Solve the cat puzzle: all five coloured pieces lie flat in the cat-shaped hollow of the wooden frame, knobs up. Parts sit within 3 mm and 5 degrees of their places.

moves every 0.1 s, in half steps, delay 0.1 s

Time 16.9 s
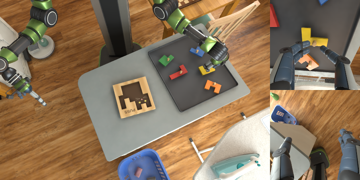C572 R353729315497594467407510536126t500425646i512574647m488574647e373690418 L606763370493600498594507533026t500522646i512479646m488479646e531689423

L499520502
L499510502500500500500
hold
hold
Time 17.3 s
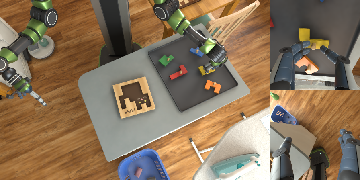C572 R353729315497594467407510536126t500425646i512574647m488574647e373690418 L606766370493600498594507533026t500522646i512479646m488479646e532688422

hold
Lt500498501i500502501m500502501
Lt500497501
hold
Lt500495500i500502501m500502501
Lt500495499i500502500m500502500
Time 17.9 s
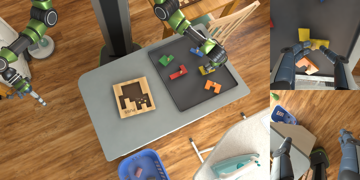C572 R353729315497594467407510536126t500425646i512574647m488574647e373690418 L606766370493600498594507533022t500520646i512480647m488480647e532688422

Lt500495499i500502500m500502500
Lt500495499i500503500m500503500
Lt500495499i500503500m500503500
Lt500495499i500503500m500503500
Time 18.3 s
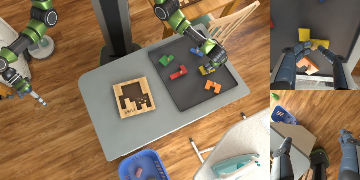C572 R353729315497594467407510536126t500425646i512574647m488574647e373690418 L606767370493600498594507533014t500514645i512483648m488483648e532688422

Lt500495499i500503500m500503500
Lt500495499i500504500m500504500
Lt500495499
Lt500495499i500504499m500504499
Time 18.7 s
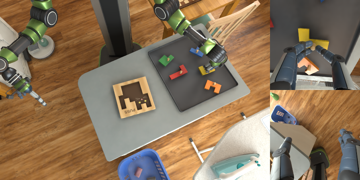C572 R353729315497594467407510536126t500425646i512574647m488574647e373690418 L606767370493600498594507533006t500509645i512486648m488486648e532688422

Lt500494498i500506498m500505498
L498492501t500494497m500506498
L498480501t500493497
L498464501
